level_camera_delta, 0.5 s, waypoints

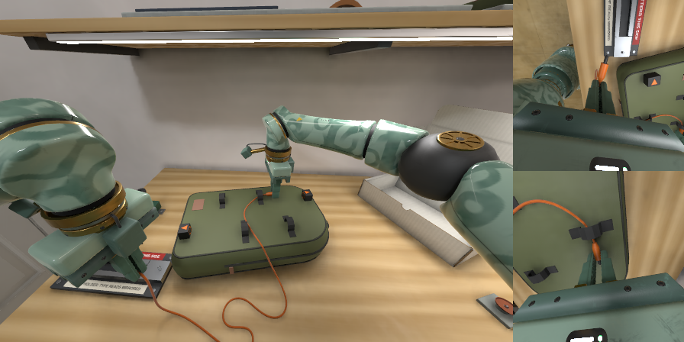R 57 336 414, 0 100 0, -14 0 99, 11. L -195 278 149, 0 100 0, 34 0 94, 2. Base. Head 0 32. Camera 1255, 0 53 85, 100 0 0

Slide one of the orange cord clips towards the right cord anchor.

R516501503500500500515 L500500500500500500498
